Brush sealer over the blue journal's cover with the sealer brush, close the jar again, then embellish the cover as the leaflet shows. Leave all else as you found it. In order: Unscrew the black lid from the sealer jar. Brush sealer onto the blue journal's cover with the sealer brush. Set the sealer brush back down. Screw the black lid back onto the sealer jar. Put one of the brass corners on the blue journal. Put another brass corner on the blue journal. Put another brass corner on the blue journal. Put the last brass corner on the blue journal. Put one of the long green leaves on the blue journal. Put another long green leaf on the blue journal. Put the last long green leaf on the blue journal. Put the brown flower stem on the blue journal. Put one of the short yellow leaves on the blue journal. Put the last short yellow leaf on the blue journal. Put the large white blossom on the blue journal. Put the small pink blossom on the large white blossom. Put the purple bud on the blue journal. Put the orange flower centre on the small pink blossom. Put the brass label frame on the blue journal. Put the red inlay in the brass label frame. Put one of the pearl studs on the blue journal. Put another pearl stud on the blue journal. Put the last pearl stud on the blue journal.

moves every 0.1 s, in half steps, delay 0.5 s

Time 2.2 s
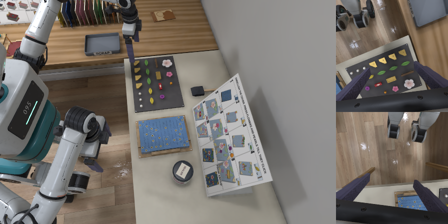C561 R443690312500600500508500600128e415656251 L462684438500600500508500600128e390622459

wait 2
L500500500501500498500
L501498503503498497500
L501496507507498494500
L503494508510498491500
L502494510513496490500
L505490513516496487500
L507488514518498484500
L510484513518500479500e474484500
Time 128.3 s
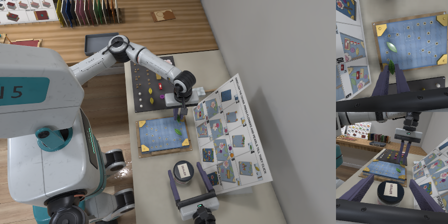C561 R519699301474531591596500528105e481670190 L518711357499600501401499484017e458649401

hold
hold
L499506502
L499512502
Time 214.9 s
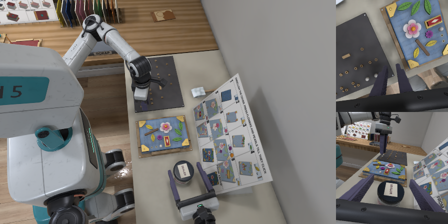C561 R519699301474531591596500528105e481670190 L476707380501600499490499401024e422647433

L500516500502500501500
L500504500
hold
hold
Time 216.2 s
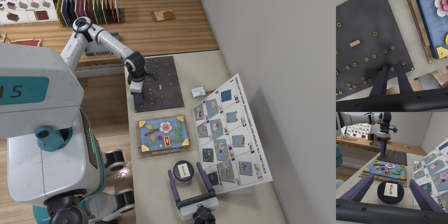C561 R519699301474531591596500528105e481670190 L470720391500600500490500401024e412655439

L500496500
L500474500
L501452498e500474496
L503442482500498500500
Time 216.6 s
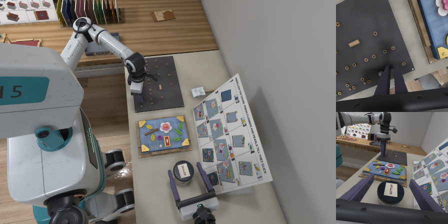C561 R519699301474531591596500528105e481670190 L470721391500600500490500401011e412655439

L510446461500496500500
L520466428500492500500
L527488396500488500500
L531498383500486500500
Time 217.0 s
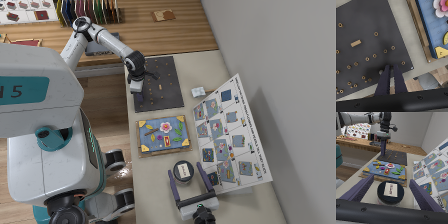C561 R519699301474531591596500528105e481670190 L470715391500600500490500401011e412653438

L532500381499486502500e595470432
L533500379498486499500e587470424
L533500379498486499500
L532500381498486499500
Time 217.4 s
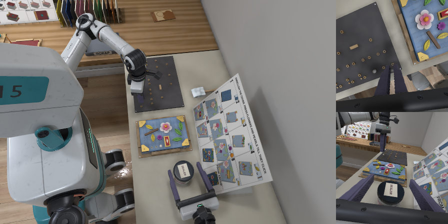C561 R519699301474531591596500528105e481670190 L475707373500600500497500400011e424646432

L532502385498486499500
L526510405498488499500
L519520432498492499500
L511530464
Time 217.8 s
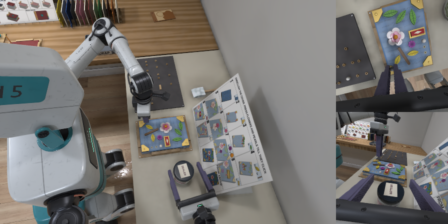C561 R519699301474531591596500528105e481670190 L481707350499600501507501400011e444640415

L506536487
L503524499
hold
hold
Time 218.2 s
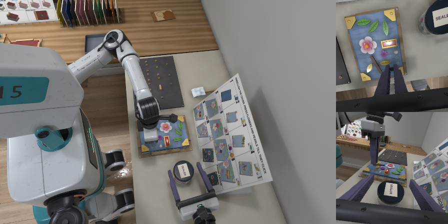C561 R519699301474531591596500528105e481670190 L487710329499600501515501401011e456639398

L500500500
L500502500
L500508500
L499516502
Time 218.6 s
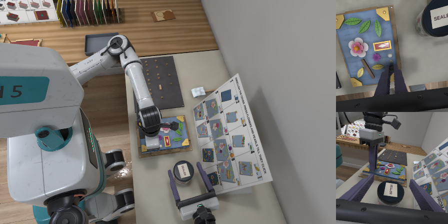C561 R519699301474531591596500528105e481670190 L487714328500600500516500401011e458641396

L499520502
L500520500
hold
hold
L499508502
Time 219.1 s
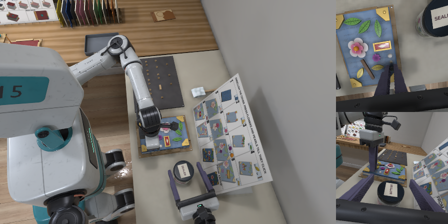C561 R519699301474531591596500528105e481670190 L487716328500600500515500401011e458642397

L499502502
hold
hold
L500500500502500501507
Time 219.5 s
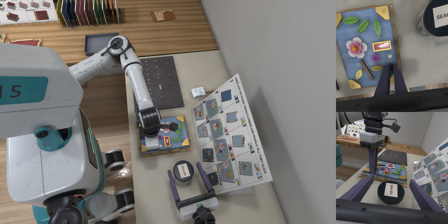C561 R519699301474531591596500528105e481670190 L487717328500600499516499401011e458643397

hold
hold
hold
hold
L500500500
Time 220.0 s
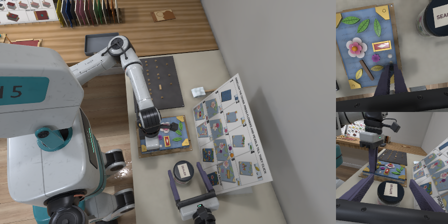C561 R519699301474531591596500528105e481670190 L487717328500600499516500401011e458643397

L500496500
L500478500
L500460504498500499506
L495456526
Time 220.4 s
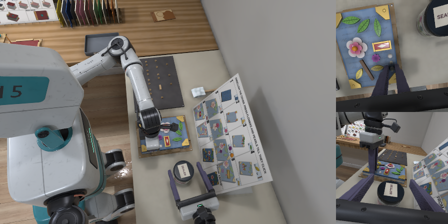C561 R519699301474531591596500528105e481670190 L487717328499600500516500401018e458643396

L487464551
L479480578
L476492601
L474498611502500501500e432504582
L473500613
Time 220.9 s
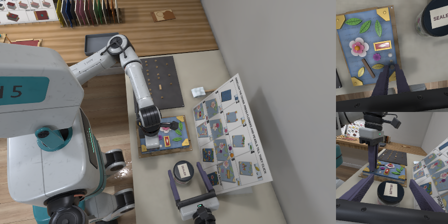C561 R519699301474531591596500528105e481670190 L487711329500600500515500401018e456640399

L474500611
L474502611
L472502610
L472500610
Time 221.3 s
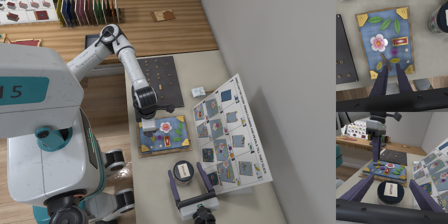C561 R519699301474531591596500528105e481670190 L482707350500600499516499401024e444640416

L474500611e414518541
L474504606502498501500
L479520584
L485536559
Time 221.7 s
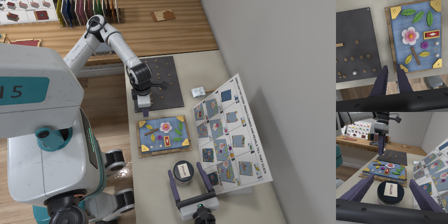C561 R519699301474530591596500528105e481670190 L477707372500600499516499401024e426645431

L494542530
L498538510
L502524501
hold
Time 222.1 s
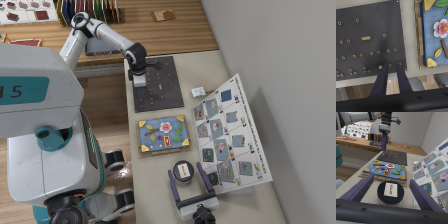C561 R519699301474531591596500528105e481670190 L471709397500600499516499401024e409650439

hold
hold
L498506499
L498514499
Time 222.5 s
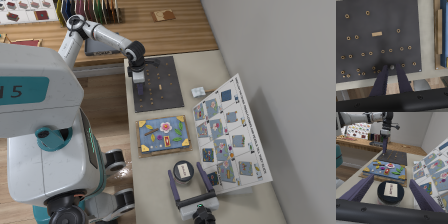C561 R519699301474531591596500528105e481670190 L470717401499600500516500401024e406654440

L497518501
L498516499500500500485
L500510500
hold
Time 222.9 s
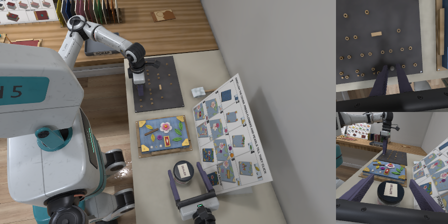C561 R519699301474531591596500528105e481670190 L470718401500600500516500401024e406654440

hold
hold
hold
L500496500500500500497
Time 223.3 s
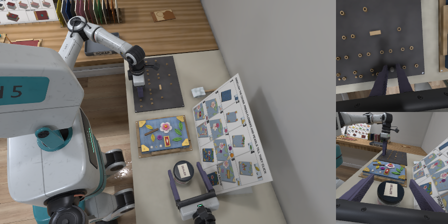C561 R519699301474531591596500528105e481670190 L469721401500600500516500401022e406655440

L500476500500500500497
L501454498
L505442485
L510444467
L522464435e553464479
L532486405
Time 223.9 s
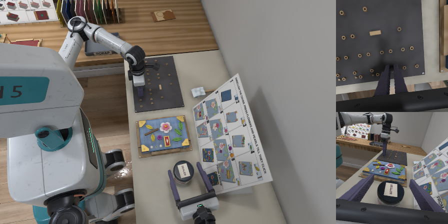C561 R519699301474531591596500528105e481670190 L469720401500600500516500401011e406655440

L537498390
L537500385
L537500385
L537500385e586476433
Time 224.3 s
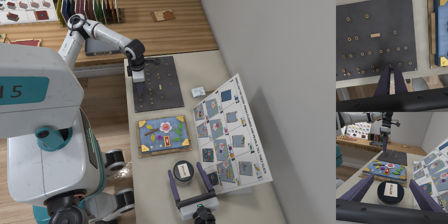C561 R519699301474531591596500528105e481670190 L471708395500600500516500401011e412649437

L539502386e580478426
L539500386
L536500387
L535502393
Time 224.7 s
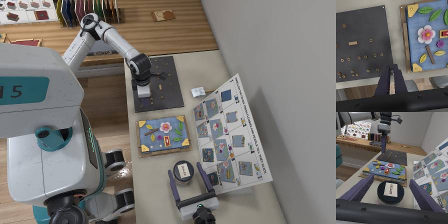C561 R519699301474531591596500528105e481670190 L479707371499600501516501401011e433643426

L529510412
L523520438
L514530469
L505534489
